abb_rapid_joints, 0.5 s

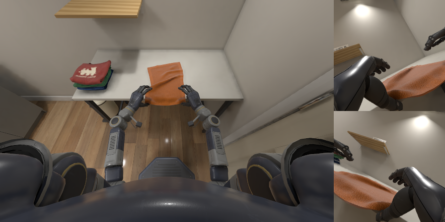R joints 1 -6 2 91 103 -35 -94, 522 -92 37, 66 50 -55, 55 17 82, 88, tips 15 -5 125, 21 98 125, 4 98 125, -13 99 122, -27 96 107. L joints 5 -6 3 91 102 -40 -93, 519 109 37, 66 -51 -55, -54 18 -82, 88, tips 15 5 124, 21 -98 126, 4 -98 125, -13 -99 122, -27 -95 107. Torso joints 520. Base. Head 0 60. Camera 99 0 585, 50 0 -87, 0 -100 0
T_ROB_R: MoveAbsJ [1.4,-6.0,2.4,90.7,103.1,-35.4,-94.4], vmax, fine, tool0;
T_ROB_R: g_MoveTo 88.4;
T_ROB_R: Set_thumb [14.8,-5.2,124.6];
T_ROB_R: Set_index [21.0,98.0,125.2];
T_ROB_R: Set_middle [3.9,98.3,125.2];
T_ROB_R: Set_ring [-13.0,99.1,121.6];
T_ROB_R: Set_little [-26.8,95.6,106.6];
T_ROB_L: MoveAbsJ [5.2,-6.0,3.0,90.6,101.9,-39.9,-93.4], vmax, fine, tool0;
T_ROB_L: g_MoveTo 87.9;
T_ROB_L: Set_thumb [14.9,4.9,124.1];
T_ROB_L: Set_index [20.9,-98.1,125.5];
T_ROB_L: Set_middle [3.7,-97.9,125.3];
T_ROB_L: Set_ring [-12.8,-98.7,121.9];
T_ROB_L: Set_little [-27.3,-95.2,106.8];
Set_torso [520.1];
Set_base [0.0,0.0,0.0];
Set_head [-0.1,59.9];

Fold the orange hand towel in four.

T_ROB_R: MoveAbsJ [1.7,-6.5,2.5,90.3,104.2,-35.9,-95.7], vmax, fine, tool0;
T_ROB_R: g_MoveTo 78.0;
T_ROB_R: Set_thumb [14.8,-1.2,124.5];
T_ROB_R: Set_index [21.0,90.9,125.2];
T_ROB_R: Set_middle [3.9,93.3,125.2];
T_ROB_R: Set_ring [-12.0,94.1,121.6];
T_ROB_R: Set_little [-27.9,88.3,109.2];
T_ROB_L: MoveAbsJ [5.3,-6.3,2.9,90.1,102.8,-40.2,-94.6], vmax, fine, tool0;
T_ROB_L: g_MoveTo 76.6;
T_ROB_L: Set_thumb [14.9,-2.0,124.2];
T_ROB_L: Set_index [20.9,-94.1,125.5];
T_ROB_L: Set_middle [3.7,-92.9,125.3];
T_ROB_L: Set_ring [-12.8,-94.7,121.9];
T_ROB_L: Set_little [-27.3,-88.1,109.3];
Set_head [-0.2,59.8];
